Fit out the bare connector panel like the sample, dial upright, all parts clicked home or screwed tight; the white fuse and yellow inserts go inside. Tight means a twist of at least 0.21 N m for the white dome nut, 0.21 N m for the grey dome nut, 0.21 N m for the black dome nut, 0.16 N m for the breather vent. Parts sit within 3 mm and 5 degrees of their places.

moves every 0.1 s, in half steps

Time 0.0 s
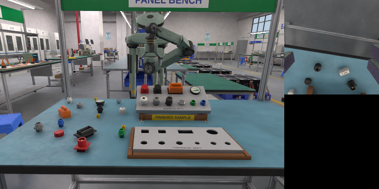C515 R515532563500600500599500516120e589503605

hold
R500516500
R500544500
R500568500
R500580500
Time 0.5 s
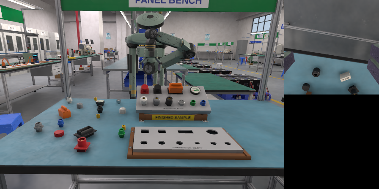C515 R515543563500600500599500516120e591507604

R500572500
R500548500e510518502
R500526500
hold
hold
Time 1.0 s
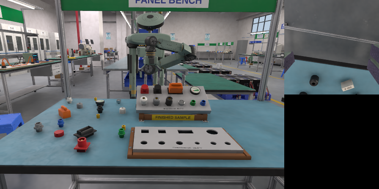C515 R515553563500600500599500516120e593512604

hold
R500494500
R500482500e501482501
R500466500e501464501
R500452500e500454500
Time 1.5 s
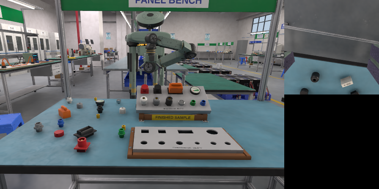C515 R515547563500600500599500516120e593508604

R500450500e500454500
R500454500e500456500
R500456500e500456500
R500456500e500456500
R500464500e501460501
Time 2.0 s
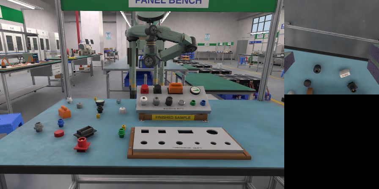C515 R515534563500600500599500516120e593496604

R500478500e503472500
hold
hold
hold
hold
hold
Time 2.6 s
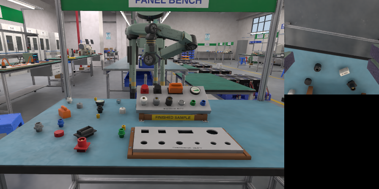C515 R515533563500600500599500516120e593492604

B502500499
B509501498
B519502496
B530504493
B539505490
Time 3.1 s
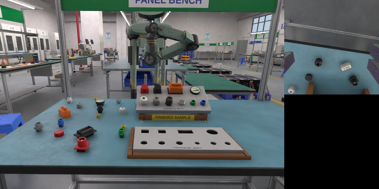C515 R516533554500600500599500514120e594492596

B546505488
B553505487
B559506486
B563507485
B565507484
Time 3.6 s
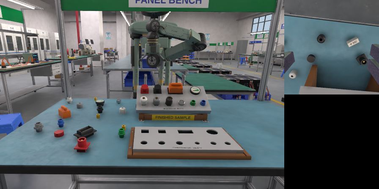C515 R516533523500600500600500509120e596492563

B567507483
B566507484
B566507484
B560507485
B556506486
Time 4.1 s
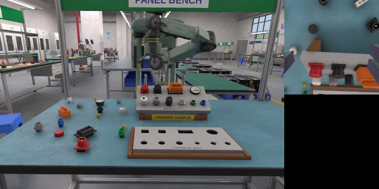C515 R514533492500600500600500504120e596492523

B551506487
B543505489
B535504491
B525503494
B515502497
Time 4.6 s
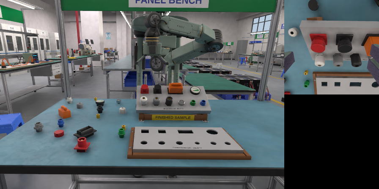C515 R512533471500600500600500500120e595492499

hold
hold
hold
hold
hold
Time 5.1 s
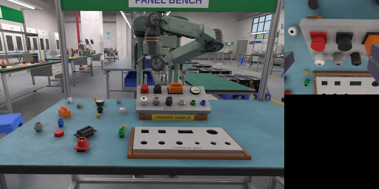C515 R512533470500600500600500500120e595492498

hold
R500498500500500500460
R495492494500494500460
R486486488500486500460
R477490478500476500460
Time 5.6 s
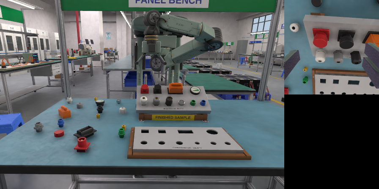C515 R510531468500600500600500507103e594491497

R467500471500468500460
R462506465500462500460e465484475
R462508465500462500460e464504462
R463510463499462501465e466506466
R463512463499462501500e466498472
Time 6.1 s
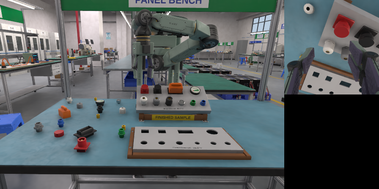C515 R500533458500600500591500541057e584488489

R462510465497462500500e463510466
R461512468500462500500e463516463
R462514465500462500500
R464512465499462501500
R463512466497462500500e464500479
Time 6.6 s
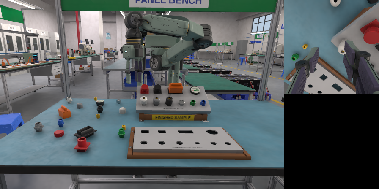C515 R490536449500600500570499571045e574489481

R464514465499462501500e463522469
R463516466499462501500e464522471
R464516465499462501500
R463516466500462500500
R463516466500462500500
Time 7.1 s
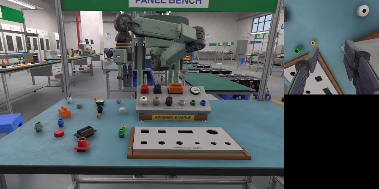C515 R480541439500600501540499592045e563492474

R463516466497462500500
R464516465497462500500
R463516466499462501500
R463518466499462501500
R463520466499462501500
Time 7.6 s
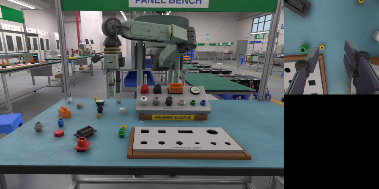C515 R470545430500600500505500600045e551492470

R466520466500464500500
R466520466500462500500
R464520468499462501500
R463522466497460500500
R464522468497462500500
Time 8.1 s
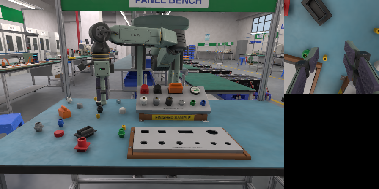C515 R460551420500600500469500595045e538495467

R466524469499464501500
R468524469500462500500
R467526468500462500500
R466528469497462500500
R468530472497462500500
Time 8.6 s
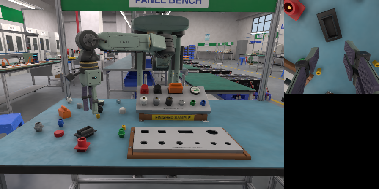C515 R451558412500600500437500578045e525500465

R471534472499462501500
R474536475499464501500
R479536481499470501500
R489530488500480500500
R495524494500490500500
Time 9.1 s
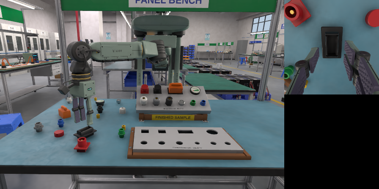C515 R446567407500600501419500559045e515507465

R496514498
hold
hold
hold
R503516500
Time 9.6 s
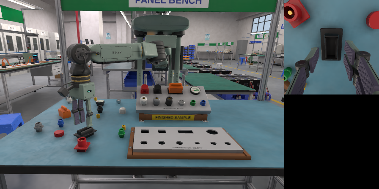C515 R445569407500600500418500558045e515507464

R503532500
R500536500499502499500
R500528500
R500514500
hold
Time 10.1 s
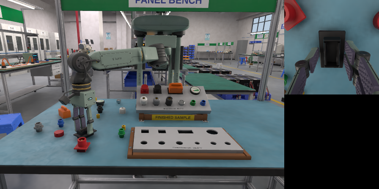C515 R446576407500600500419501558045e516510464

hold
R500500500501500501460
R500500500501500501460
R500500500500500500460
R500500500500500500460
hold
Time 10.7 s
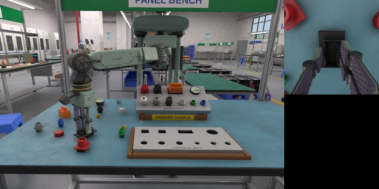C515 R446576407500600500419500559028e516511464

hold
hold
hold
hold
hold
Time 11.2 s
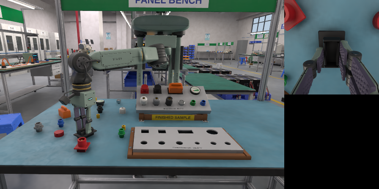C515 R446576407500600500419500559026e516511464

R506476500500504500500
R517452501499510499500
R550440500500518500500
R582450500500526500500
R602462498500530500500
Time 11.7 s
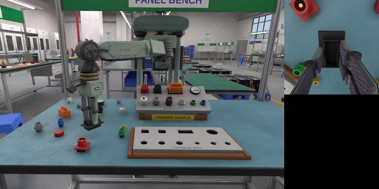C515 R456565407500600499427501568026e526504464

R608472498501532499500
R610480498503532500500
R613488498503530500500
R613492498501530499500
R609494499501530499500
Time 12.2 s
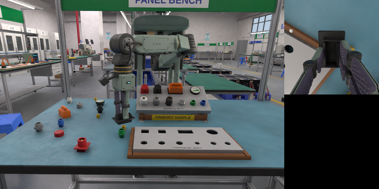C515 R485560406500600499450500586026e552500468

R610498498501532499500
R610500498500530500500
R610504498500530500500
R613506498501530499500
R608508498501530499500
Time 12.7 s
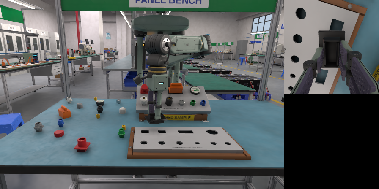C515 R513560406500600499474501597026e574501476

R606510499500530500500
R598514499500528500500
R588520497501524499500
R559520499501516499500
R533518500
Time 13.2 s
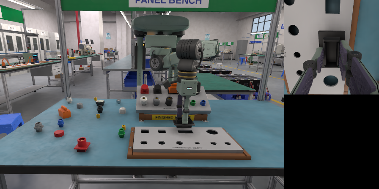C515 R540565406500600500500500600026e587504484

R514510500
hold
hold
hold
R499510499
R499520499
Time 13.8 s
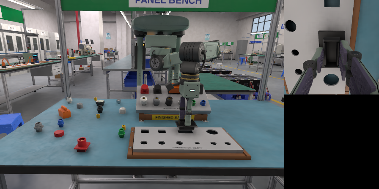C515 R542567406500600500501500600026e588505484

R500524500
R500520500
R500520500
R499522501
R499522501
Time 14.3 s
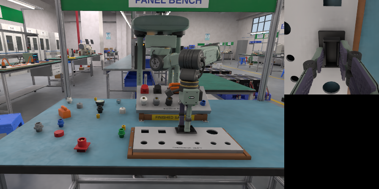C515 R542572406500600500500500600026e588508483

R500518500
R500520500
hold
hold
R500510500
R500500500
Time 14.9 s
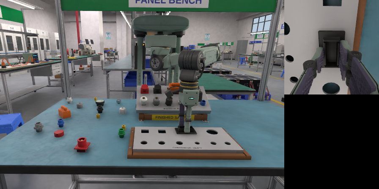C515 R541573406500600499500501600026e588508484

R500498500
R500496500
hold
hold
R500496500500502500510
hold
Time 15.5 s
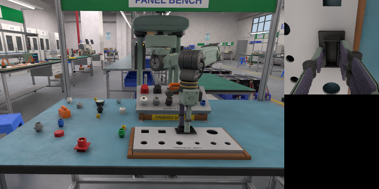C515 R541573406500600499501501600030e588508484

hold
hold
hold
hold
R497478500500498500529
R487456501
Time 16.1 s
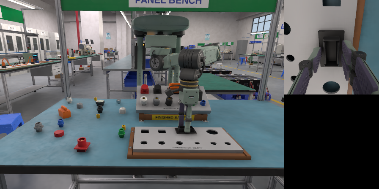C515 R541572406500600500501500600037e588507484

R456450506500498500500
R425458513500496500500
R402468521500494500500
R397480528501494499500e455474479
R394486539503494500500
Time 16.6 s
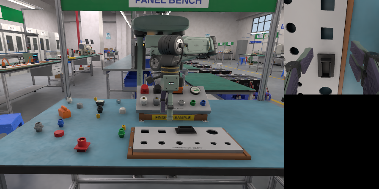C515 R521561410500600500497500600065e579500480

R399490548501494501500
R406494558499496501500
R410496565500496500500
R416498571501494501500
R420500578501494501500e478510485
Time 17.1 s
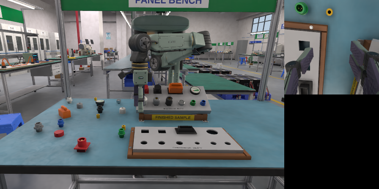C515 R495559426500600500491500600065e571495476

R427500583500494500500e479516484
R428504587501494501500
R433504590501494501500
R436506590501496501500
R438506594501496501500e465516480
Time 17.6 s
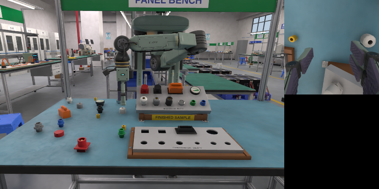C515 R476560450500600499486501599065e564495473

R440508594501494499500e458522476
R440510594501494499500
R440510594501494501500
R440512594501494501500
R440514591501494501500
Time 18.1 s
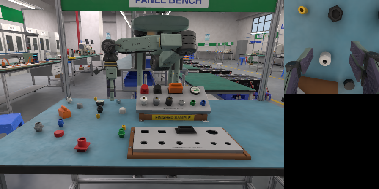C515 R460563475500600499480501598065e550496468

R435514591501494501500e420512485
R435516588500496500500e411532482
R435520580500496500500e411526487
R441522566501496501500
R456520547501496501500
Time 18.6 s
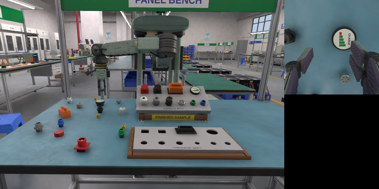C515 R442567498500600499476501597065e526500465

R475518526
R490510510
hold
hold
hold
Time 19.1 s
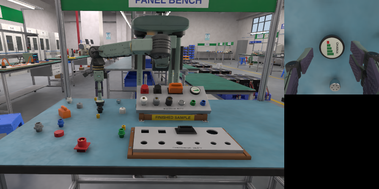C515 R439570501500600500475500597065e521500465

R500514500
R500528500
R500532500
R500524500
R500514500
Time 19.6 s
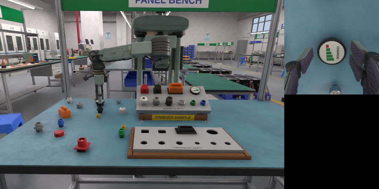C515 R439576501500600500475500597066e521503465

hold
hold
R500498500500500500460
R500500500500500500460
R500500500500500500460
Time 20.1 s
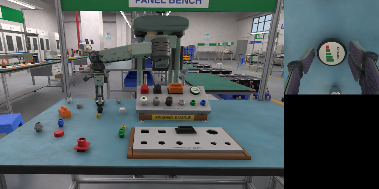C515 R439576501500600500475500597058e521503465

R500500500500500500460
R500500500500500500460
R500500500500500500490
R500500500500500500490
R500500500500500500490
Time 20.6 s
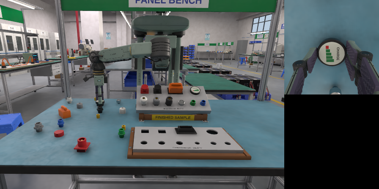C515 R439576501500600500475500597050e521503465

hold
hold
R500474497
R505448490500502500500
R518432469500504500500
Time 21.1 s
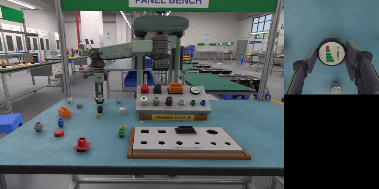C515 R439571500500600500476500597050e522501465

R531430446500504500500
R542438428501504499500
R549450418501504499500
R554462417499504499500
R556470417499504499500
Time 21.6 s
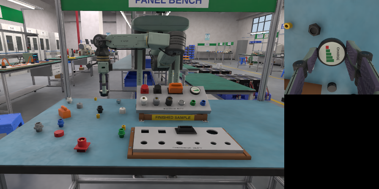C515 R451555481499600500480500598050e540497466

R561474416499506499500
R564478416500506500500
R566482419
R568484423499504499500
R572488422499506499500
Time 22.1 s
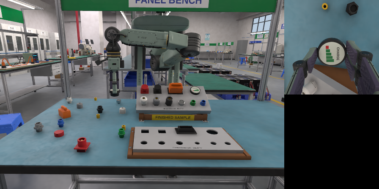C515 R467550461500600500484499599050e558499470

R575490425
R577492427499504499500
R580494428499506499500
R583496430
R583498436500504500500
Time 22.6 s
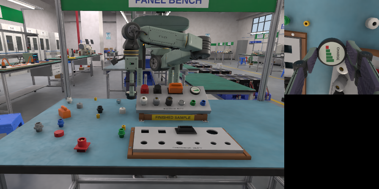C515 R490547439500600500489500599050e572502475

R587500441500506500500
R590502441
R590504443499504499500
R591506448499506499500e536494527
R594508451e534490528
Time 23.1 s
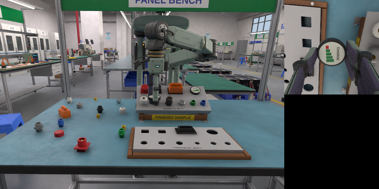C515 R515548424500600501494499600050e583504481

R593510453499504499500e532500525
R596514456499504499500
R595516461499504499500
R596518465500504500500
R599522468500506500500
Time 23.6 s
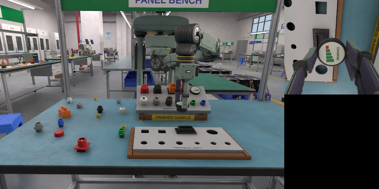C515 R541552413500600500498500600050e591506487

R599530471
R594536472499504499500
R581544479499504499500
R566548482499504499500
R540542490
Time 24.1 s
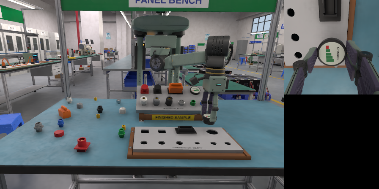C515 R565563406500600500502500600050e596513490

R516530496
R504516499
hold
hold
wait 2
R499510501
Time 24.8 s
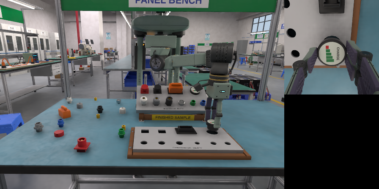C515 R567567406500600500502500600050e597515491

R499522501
R500526500
R500522500
R500522500
R500524500
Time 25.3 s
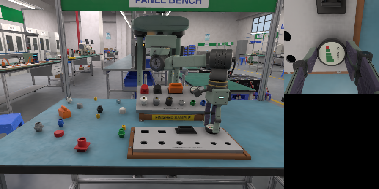C515 R567572406500600500502500600050e598518491

R500526500
R500524500
R500526500
R500526500
hold
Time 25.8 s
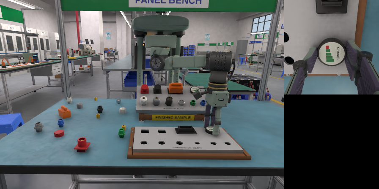C515 R567574406500600500502500600050e598518491

hold
R500512500
R500502500
R500498500
R500496500
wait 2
